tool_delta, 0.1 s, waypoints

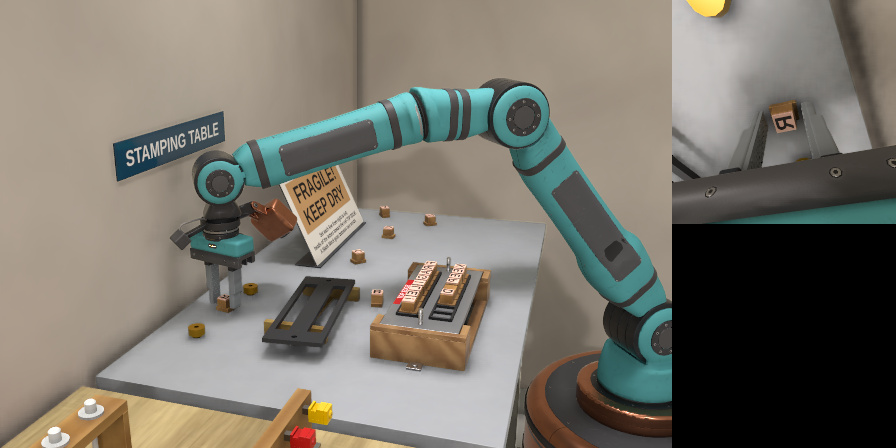R -206 504 1196, 0 100 0, -85 0 53, 37. Camera 527, 0 29 96, 100 1 0

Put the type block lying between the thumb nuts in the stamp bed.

R500500500500500500477
